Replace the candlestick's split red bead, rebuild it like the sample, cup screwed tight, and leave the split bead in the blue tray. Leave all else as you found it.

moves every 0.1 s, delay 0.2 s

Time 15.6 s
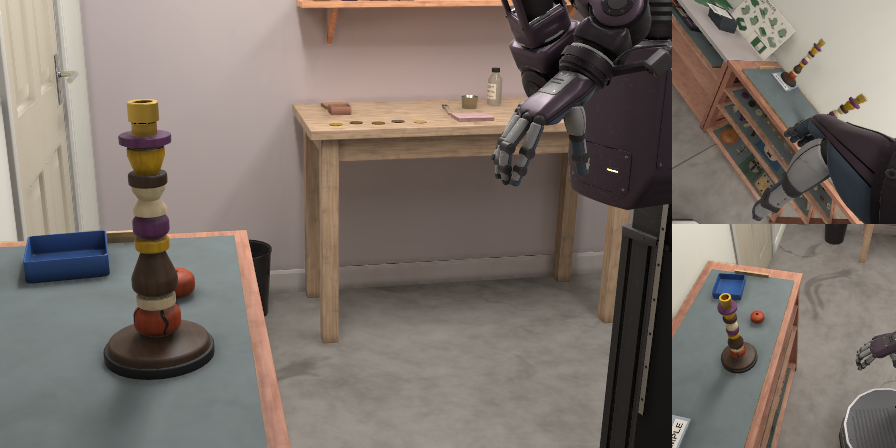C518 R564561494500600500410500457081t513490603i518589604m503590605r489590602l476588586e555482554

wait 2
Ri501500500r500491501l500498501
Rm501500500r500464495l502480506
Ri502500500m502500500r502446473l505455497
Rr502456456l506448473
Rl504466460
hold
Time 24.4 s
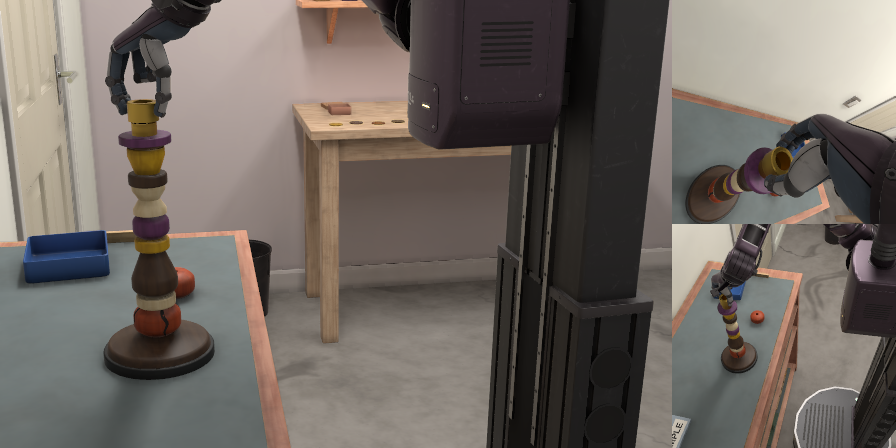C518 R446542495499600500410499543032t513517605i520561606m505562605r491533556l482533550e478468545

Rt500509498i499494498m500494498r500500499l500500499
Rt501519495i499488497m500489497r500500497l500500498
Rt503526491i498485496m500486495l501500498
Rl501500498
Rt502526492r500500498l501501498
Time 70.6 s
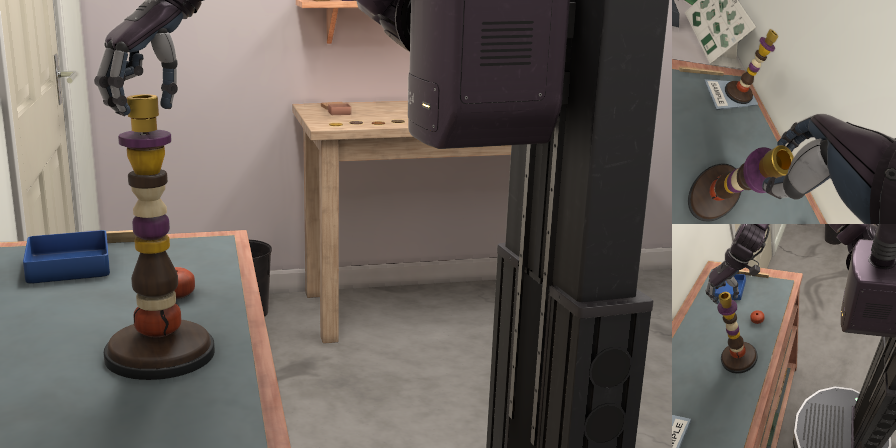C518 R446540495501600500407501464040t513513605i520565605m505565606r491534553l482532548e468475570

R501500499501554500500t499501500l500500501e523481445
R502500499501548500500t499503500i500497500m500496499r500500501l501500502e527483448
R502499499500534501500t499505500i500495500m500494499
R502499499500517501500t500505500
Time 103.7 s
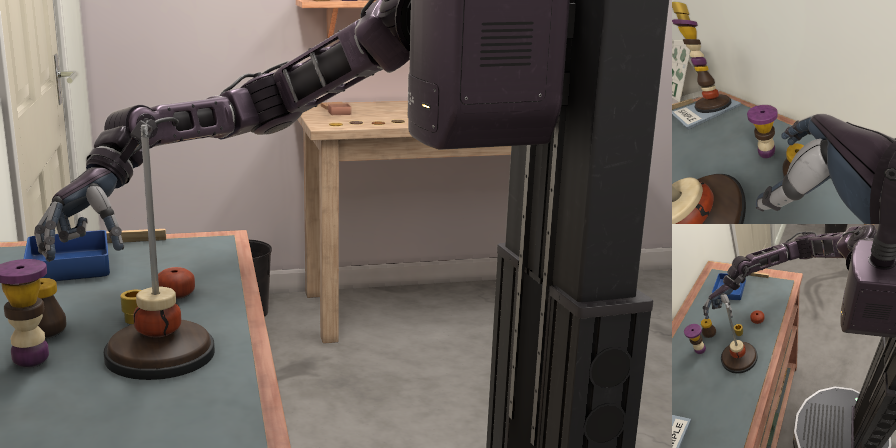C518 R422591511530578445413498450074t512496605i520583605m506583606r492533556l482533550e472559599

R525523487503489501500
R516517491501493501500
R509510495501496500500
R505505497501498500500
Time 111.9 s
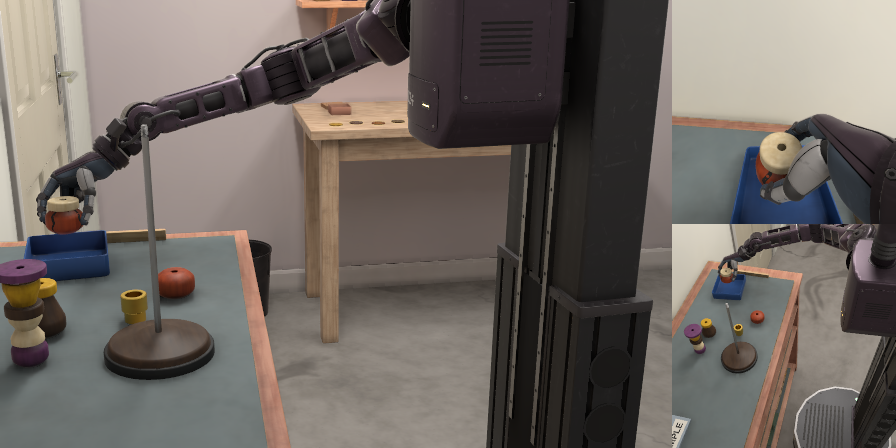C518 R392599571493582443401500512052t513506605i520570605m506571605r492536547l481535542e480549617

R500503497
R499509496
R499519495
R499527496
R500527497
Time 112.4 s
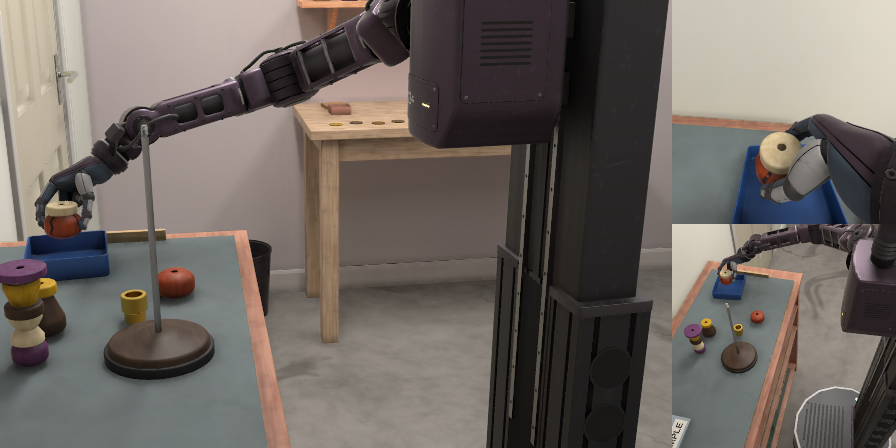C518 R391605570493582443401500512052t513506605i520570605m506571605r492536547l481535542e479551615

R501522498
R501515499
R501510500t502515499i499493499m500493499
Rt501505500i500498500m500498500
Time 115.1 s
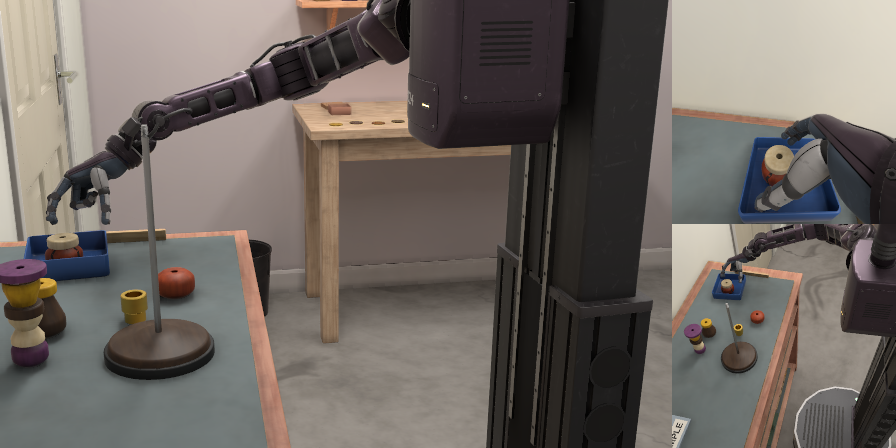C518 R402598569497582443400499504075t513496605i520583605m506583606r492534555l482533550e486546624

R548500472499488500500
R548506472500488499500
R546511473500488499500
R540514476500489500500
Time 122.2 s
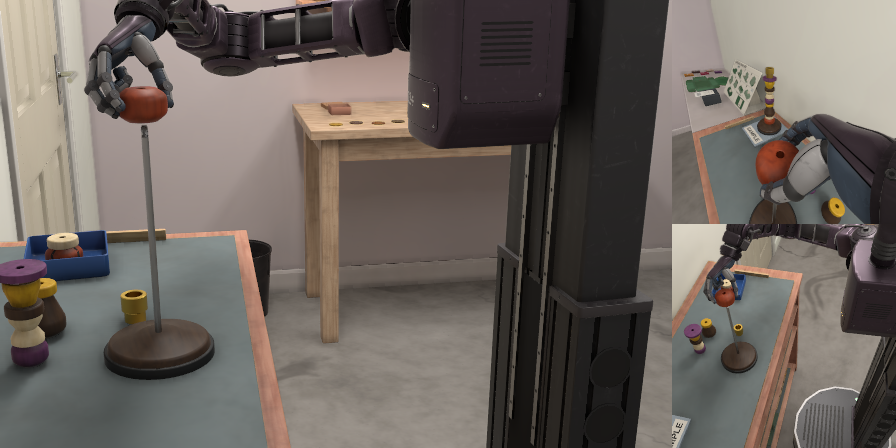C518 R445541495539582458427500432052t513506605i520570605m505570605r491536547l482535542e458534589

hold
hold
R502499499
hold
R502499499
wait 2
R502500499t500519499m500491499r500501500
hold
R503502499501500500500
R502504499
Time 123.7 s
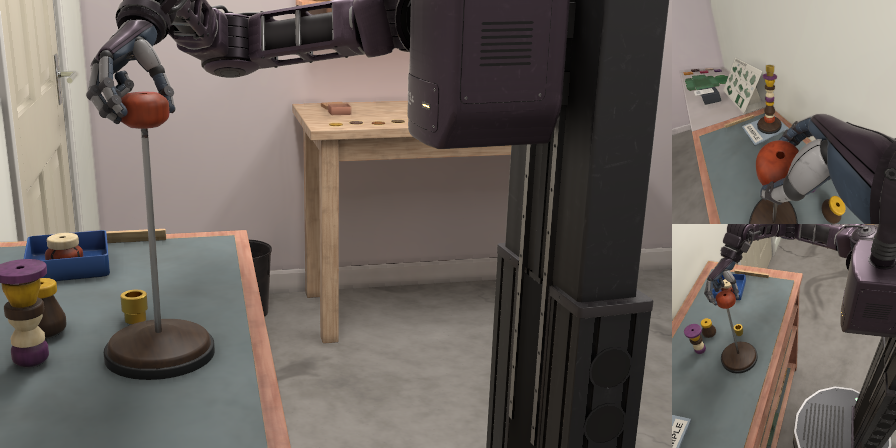C518 R445543495539582459427501432052t512506605i520570605m505571605r492536547l482535542e458534590

R502505499
hold
Rt502519498i498491499
hold
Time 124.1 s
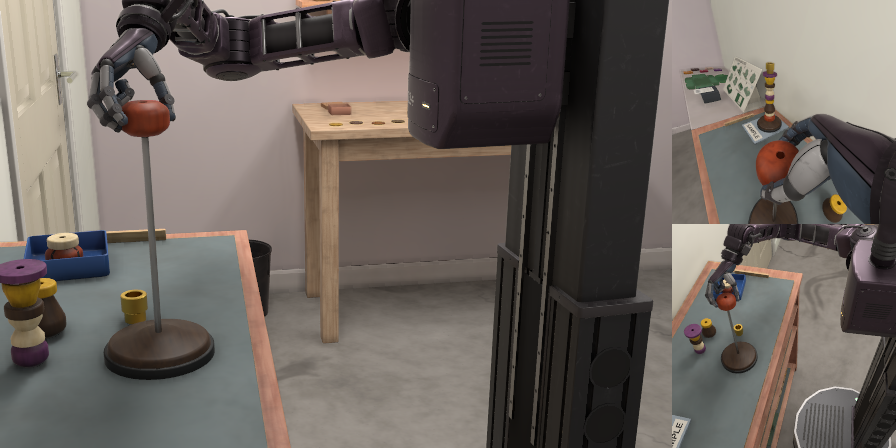C518 R445545495539582459427501432052t512506605i520570605m505571605r492536547l482535542e459536590

hold
R501504499
R501510499
R501519500
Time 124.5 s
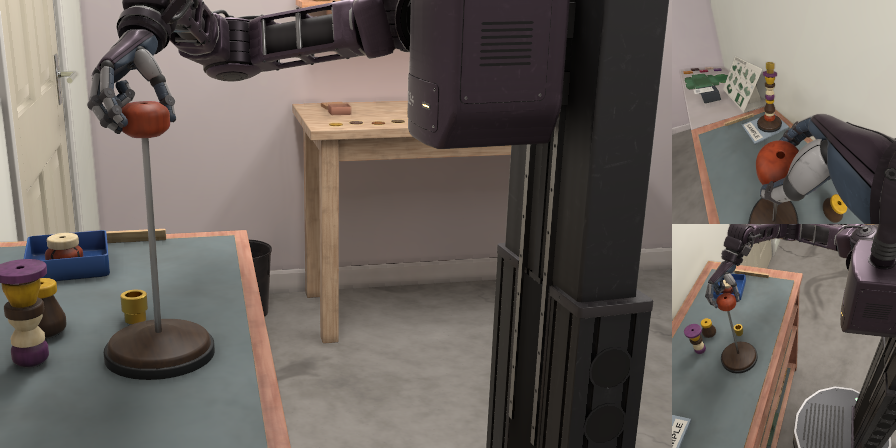C518 R445545495539582459427501432052t513506605i519570605m505571605r492536547l482535542e459536590

R502527500
R502536499
R501543499
R501546499
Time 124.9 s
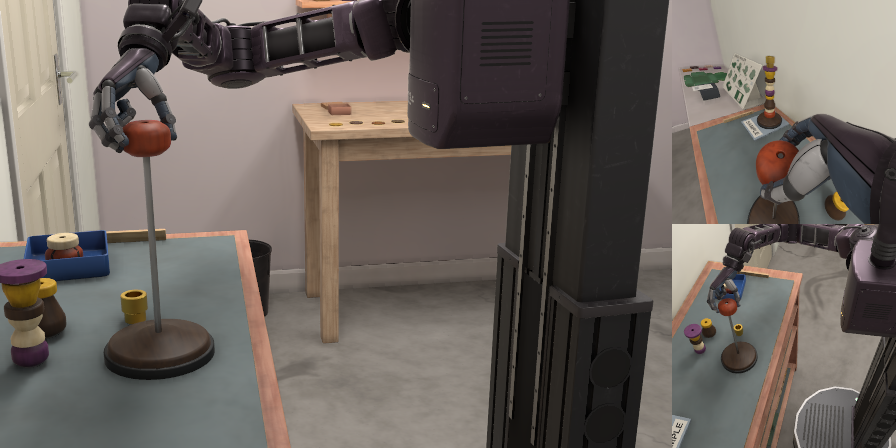C518 R445556495539582459427501432052t513506605i519570605m505571605r492536547l482535542e461542591

R502547499
R502547499
R501546499
R501546499
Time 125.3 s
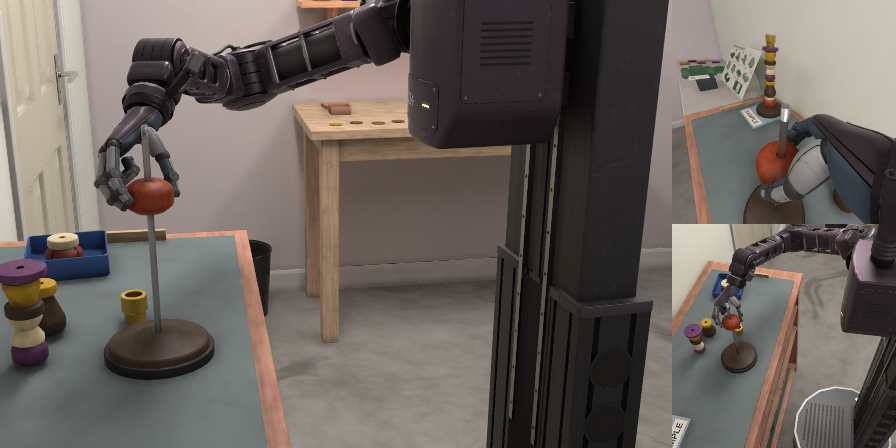C518 R445576495540582459427501432052t513506605i519570605m505571605r492536547l482535542e465551592

R501547500
R501545500
R501542499
R501535499
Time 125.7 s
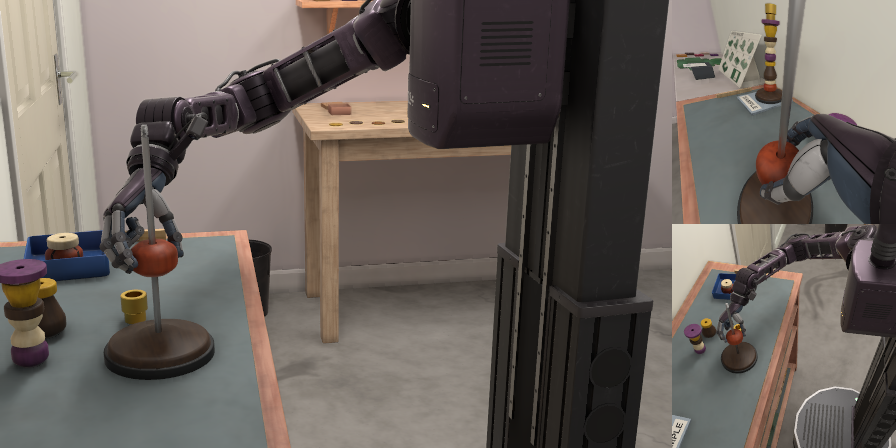C518 R445595495540582459427501432052t513506605i519570605m505571605r492536547l482535542e469560592

R501526500
R501517500
R501509499t500514499i500493500m500493499
R501504499t500505500i500498500m500498500
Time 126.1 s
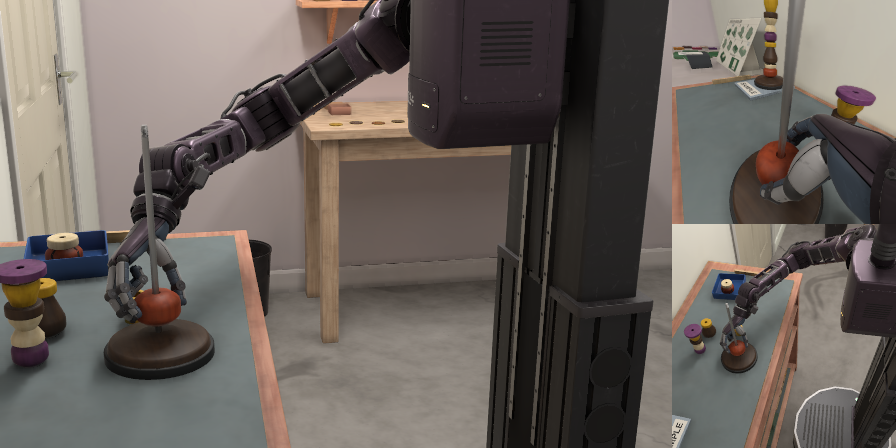C518 R445606495540582459427501432052t513506605i519570605m505571605r492536547l482535542e472564590

Rt500499500i500501500m500501500
Rt500497500i500503500m500503500
Rt500495500i499505500m500505500
Rt500489500i500513500m500512500r500498502l500499503
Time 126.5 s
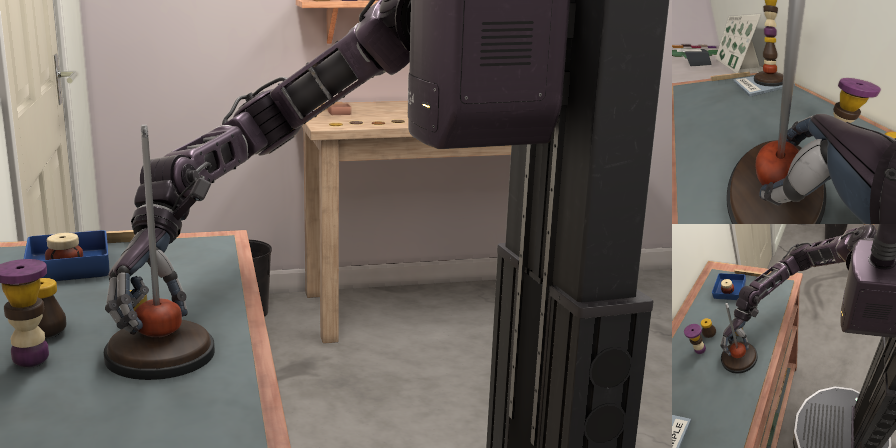C518 R445608495539582459427501432057t513503605i519572605m505573605r492536547l482535542e472565590

Rt500493500i500510500m500510500r500499503
Ri501506500m500506500r500498506l501498505
Rr500499504l500499502
Rl501498503
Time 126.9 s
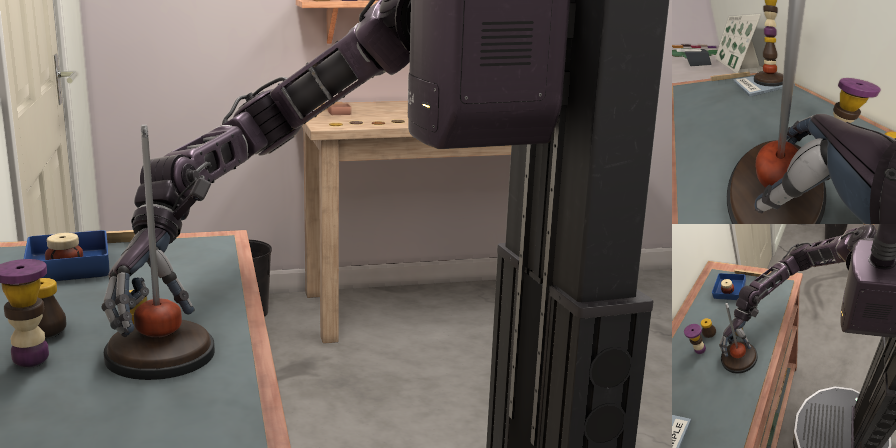C518 R445608495539582459427501432075t513495605i520583605m505583606r492534551l482534546e472565590

Rr500500502
Rl501499502
Rr500500502
Rr500500502
R498498502l500501501
R494496507
R488492514
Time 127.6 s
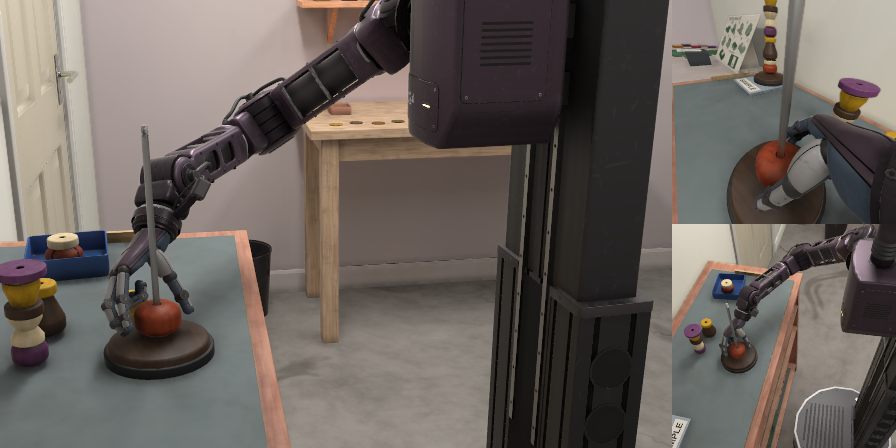C518 R445608495539582459427501432075t513496605i520583605m505583606r492534555l482532549e472564590

R482489522t500504500i500495500m500496500
R476488531500504501500
R472489538500508500500t500504500m500496500
R472491542500512500500t500501500m500499500
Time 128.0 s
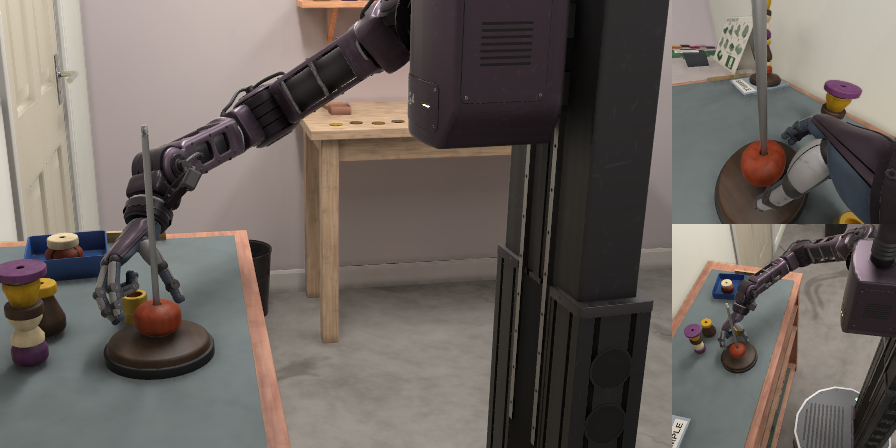C518 R439604502539582459427501432070t513498605i520580605m505581606r492534556l482533550e471560596

R472493545501514500500t500507501i500496501m500496500r500500499l500500499
R473495546501516501500t500502500i500499500m500499500r500500499l500500501
R474495545501517501500t500509500i500496500m500496499r500500498l500500499
R474495546501517500500t500496499i500503499m500500499r500500501l500500501
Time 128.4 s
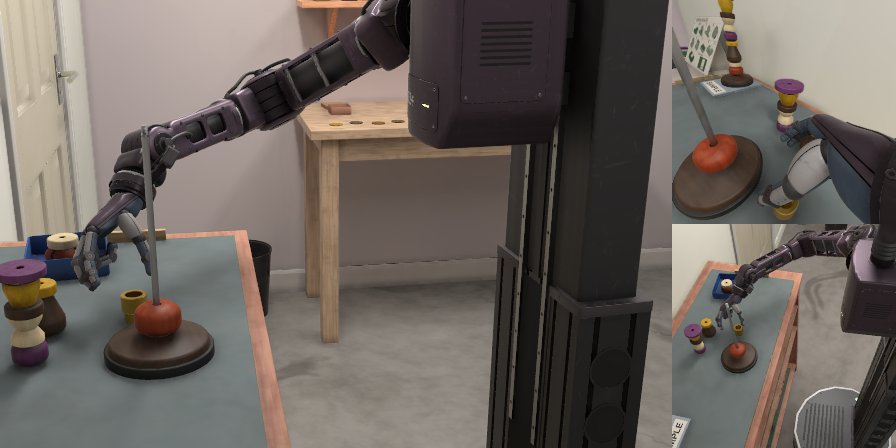C518 R426601520531583453416501446062t513502605i520576606m505577606r492534555l482533549e475556606

R473494545500516500500t500497500i500502500m500501500r500500501
R473495546500516500500
R474495545501516501500t500499500
R474495545501517501500
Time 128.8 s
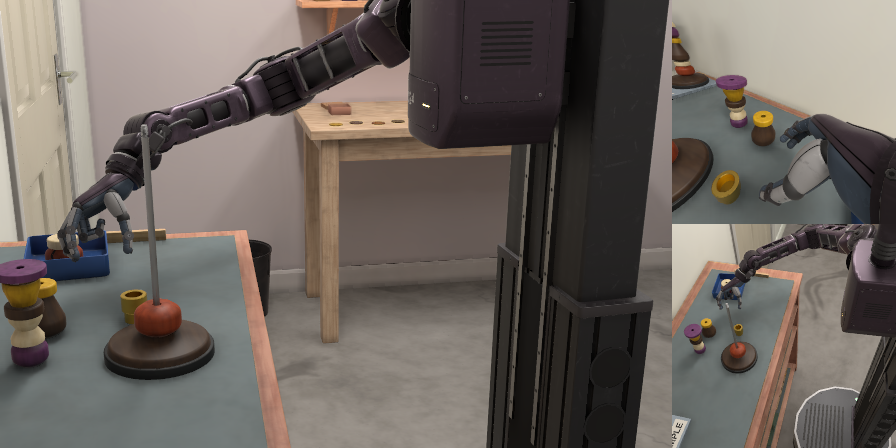C518 R414599539519583447406501467063t513502605i520578605m505577605r492534555l482533550e478552614

R474495544501517500500
R473495545501517500500
R475495542501516501500
R478495537501514501500
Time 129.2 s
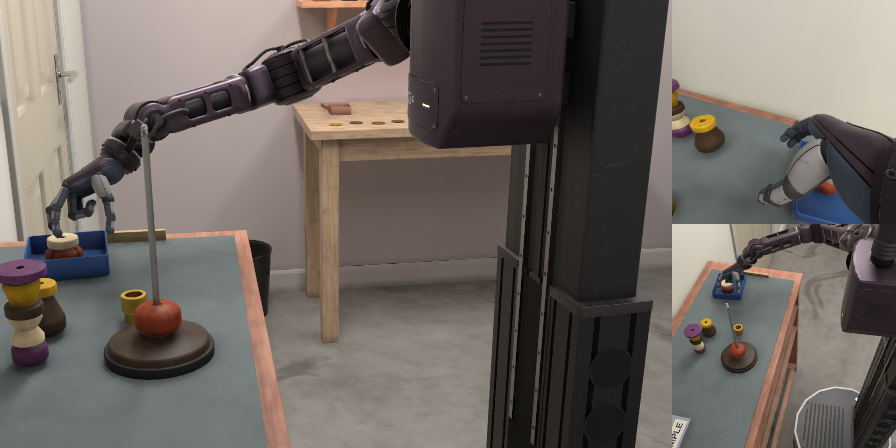C518 R403597558506583445400501491064t513501605i520578606m505578605r492534556l482533550e480549618

R482495531501511501500
R488497520501507500500
R493498511500505500500
R497499504
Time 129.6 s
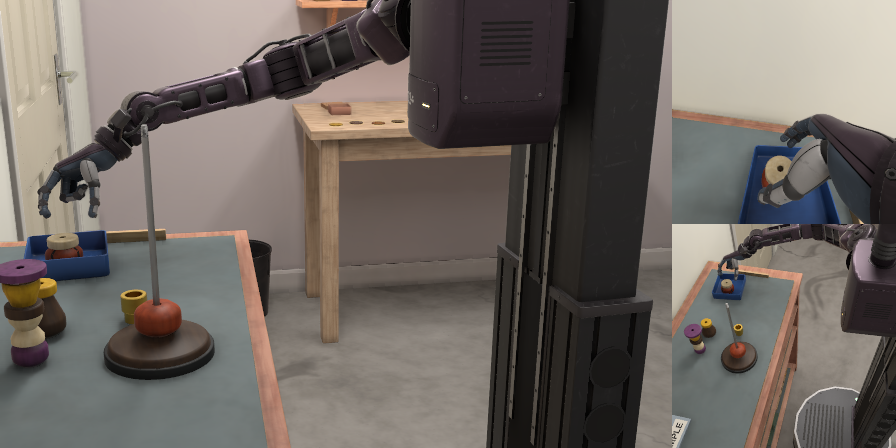C518 R393596572495584445400500509064t513501605i520578606m505578605r492534556l482533550e480547618

R500499502
hold
R501500500
hold
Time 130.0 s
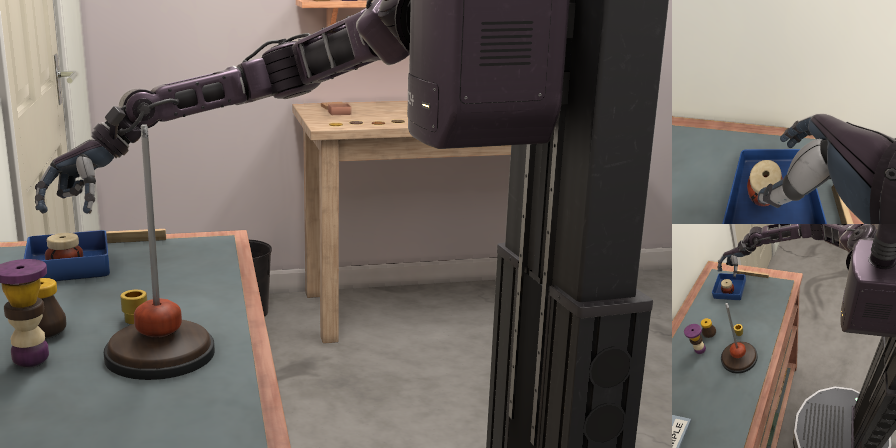C518 R392595575494584445401500512064t513501605i520578606m505578605r492534556l482533550e480547618

hold
hold
R501502498
R501506496
R500513493
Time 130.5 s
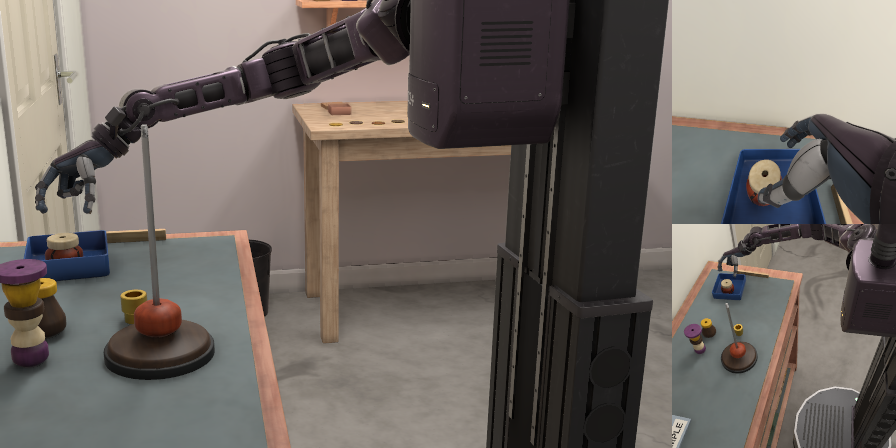C518 R391596574494584445401500512064t513501605i520578606m505578605r492534556l482533550e480547618

R500518491t500503500i500496500m500495500
R500521490
R500520491m500495500
R500515493t500503500i500497500m500495500
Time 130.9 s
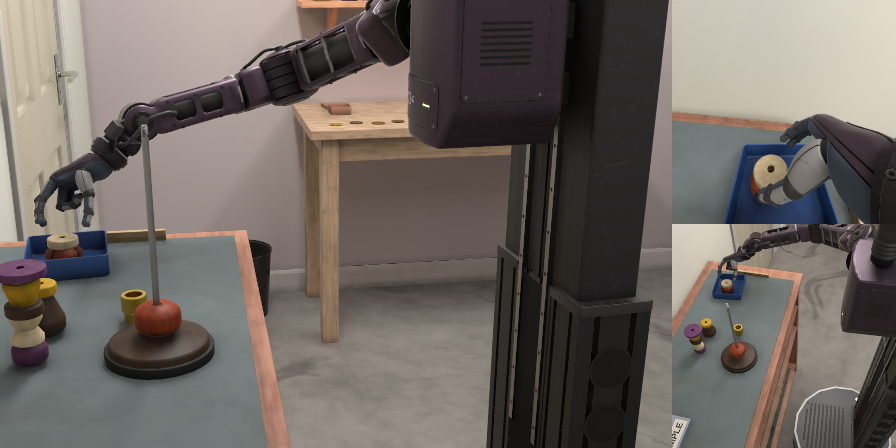C518 R391604571494584445401500512058t513504605i520574606m505574605r492534556l482533550e479551615

R500509495t500503500i500496500m500495500
R501504497m500495500
Rt500503500i500496500m500495500
R501500499t500503500i500496500m500495500
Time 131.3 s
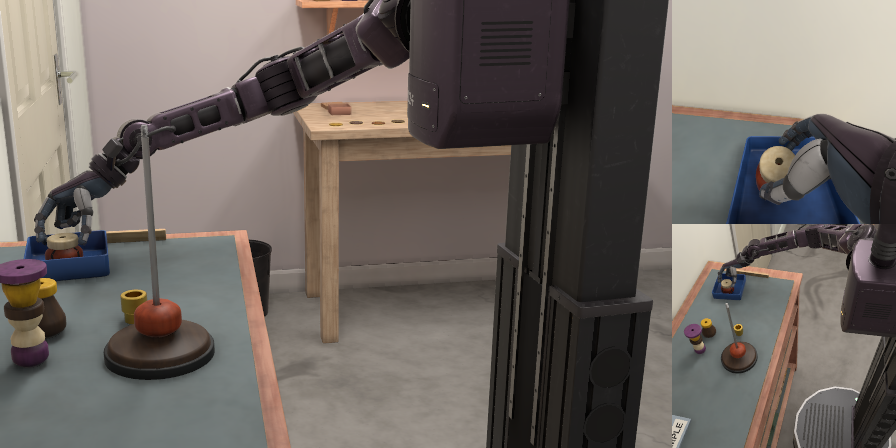C518 R391608570494584445401500512051t513506605i520571606m505569605r492534556l482533550e478553612

Ri500496500m500495500
Rt500499500i500495500m500499500
Ri500495500
Ri500494500
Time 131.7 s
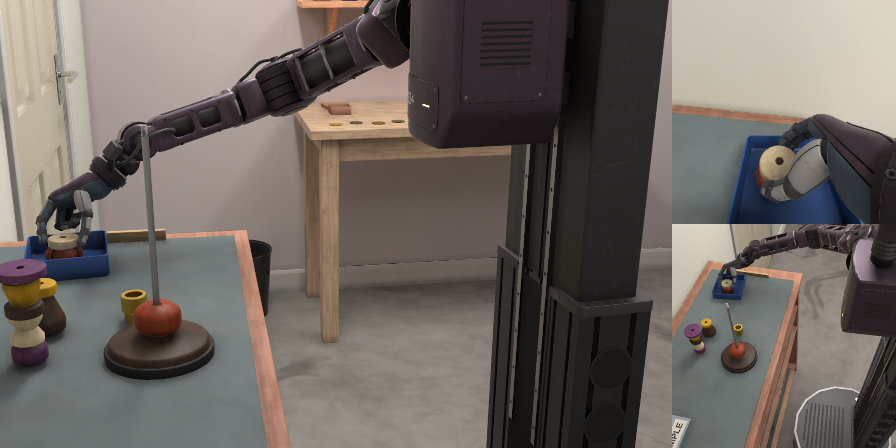C518 R391608570494584445401500512046t513507605i520565606m505565606r492534556l482533550e478553612

Ri500497500
Rt500507500i500497499m500496499r500500499l500500499
Rt501515499i499495499m500493498r500500497l501500498
R501498499t501520497i499492498m500491497
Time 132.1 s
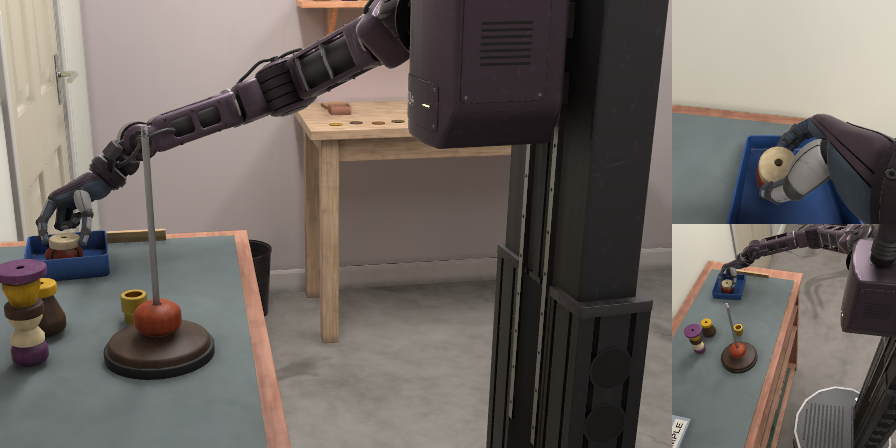C518 R391608570494584445401500512044t513507605i520563605m505564605r492534555l482533550e478553612

R501494499t501519498i499491498m500492498l501500498
R502489499t501519497i499489498m500490498r500500498l501500498
R504480496501499500500r500500498
R507472491501497500500r500500498l500500498
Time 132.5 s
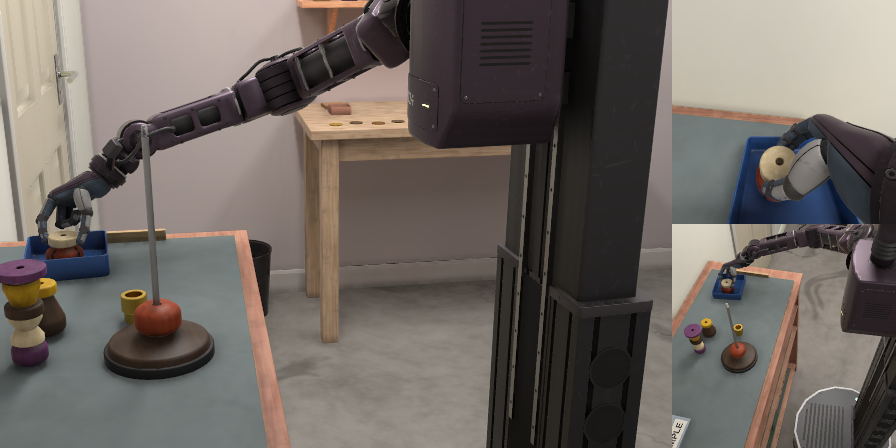C518 R391606570494584445401500512042t513509605i520563605m505563605r492534552l483533548e478553613

R514467480500494500500r500500498l500500498
R520466471500491500500
R524465466500489500500r500500498l500500498
R525464463500488500500
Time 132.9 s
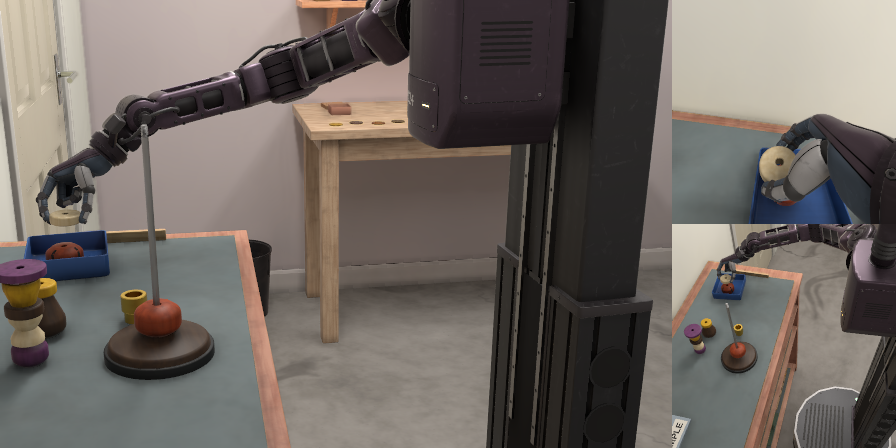C518 R396594563498584446400500504041t513508604i520562605m505563605r492534550l482533545e479547617

R525464463499487500500
R526464462499487500500r500501499l500501499
R526465463500487500500
R525465463500487500500
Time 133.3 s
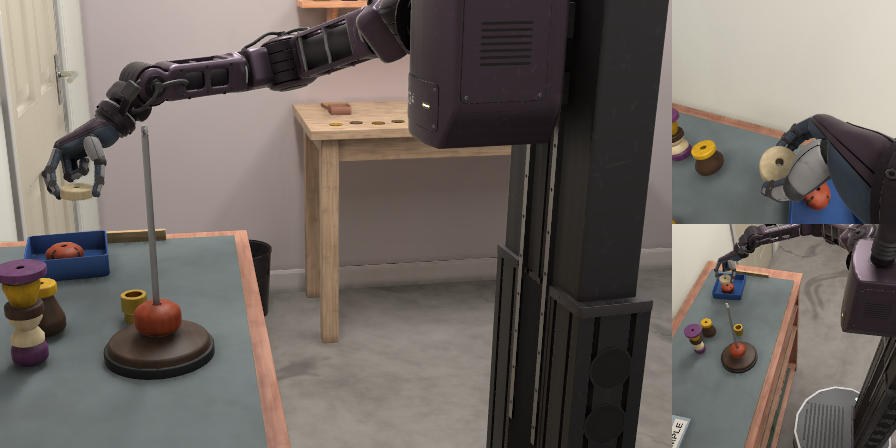C518 R408577546508584446401499485041t513508604i520562605m505563605r492534548l482533544e478543618

R525465462500487499500
R526465462500487499500r499501499l500501499
R526465463500488500500
R525464463499488500500e485489486
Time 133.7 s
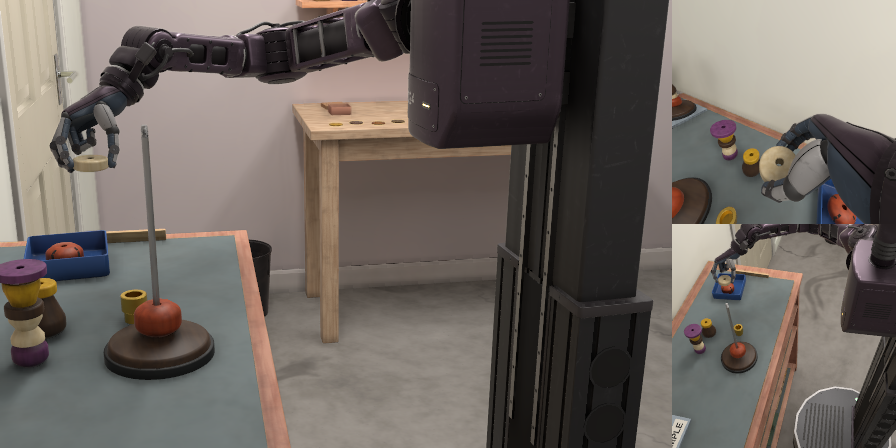C518 R419563531518584449406500467041t513508604i520562605m505563605r492535548l482534543e474540615

R525464462500487500500e483487483
R526465462500487500500
R526466462500487500500
R526467461500487500500
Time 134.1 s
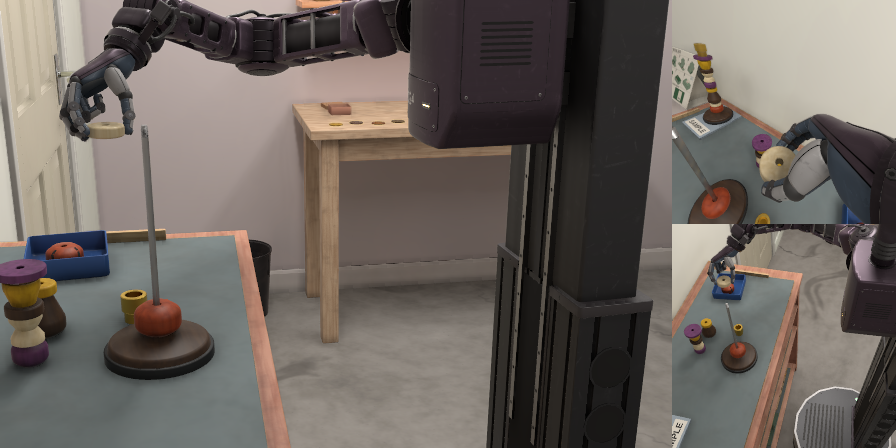C518 R429549516526584453413500451041t513508604i520562605m505563605r491535547l482535543e467535607

R527476460500488500500
R528486460500488499500
R525497465500490499500
R519504473499492500500
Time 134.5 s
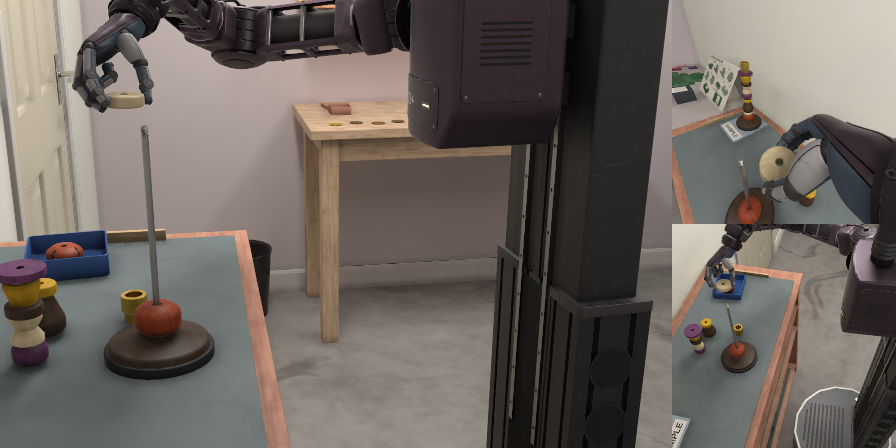C518 R441540500535584459423500436041t513508604i520562605m505563605r491535547l482535543e460531595

R512507483499495500500
R506507493
R503505498
R502503499
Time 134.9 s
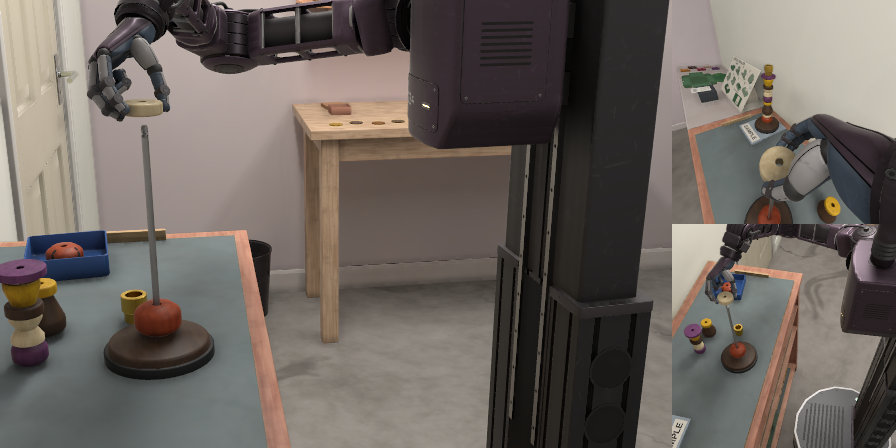C518 R445543495537584460427500432041t513508604i520562605m505563605r491535547l482535543e458533589

hold
hold
hold
R501500499
R502501499501500500500
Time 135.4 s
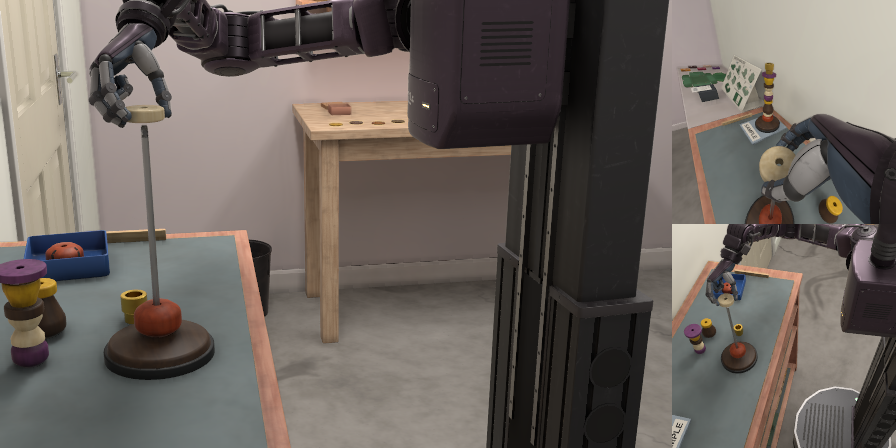C518 R445543495537584460427500432041t513508604i520562605m505563605r491535547l482535543e458534589

R502502498
R502504498501500499500t502519497r500501499
R501505499
R501505500
R501505500
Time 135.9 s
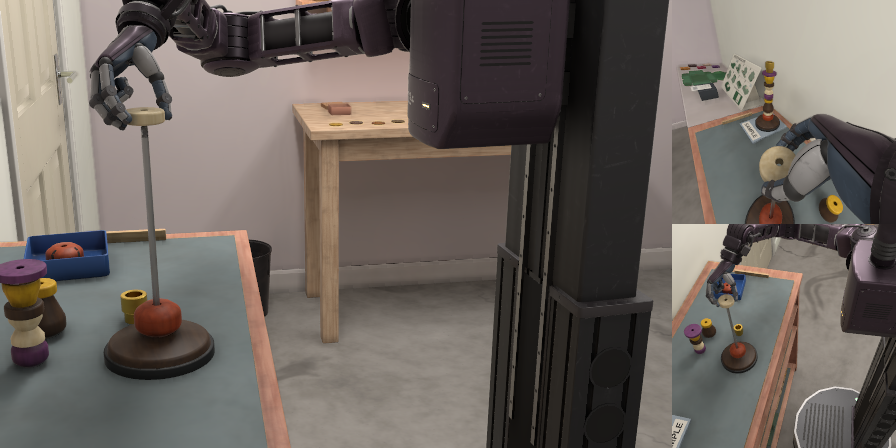C518 R445545494538584461427502432041t513508604i520562605m505562605r491536547l482535543e458534589

R502506499
R502504499
R501502499
hold
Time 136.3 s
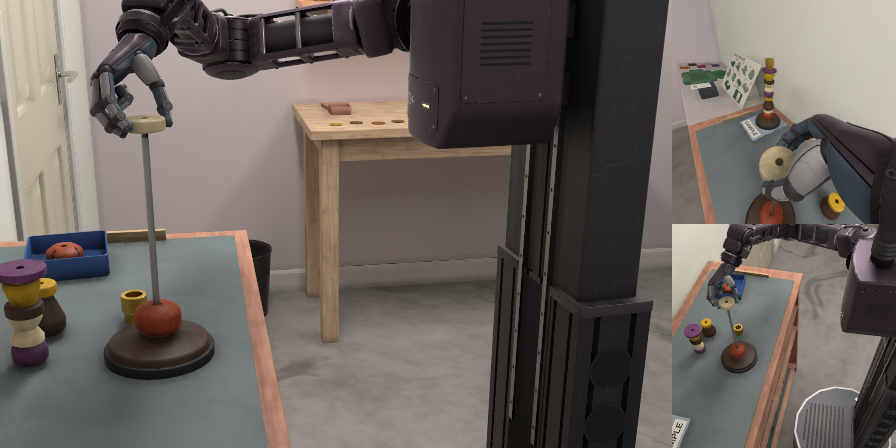C518 R445547495538584461427502432041t513508604i520562605m505562605r491536547l482535542e459535589

hold
hold
R502505499
R502511499
R501520499
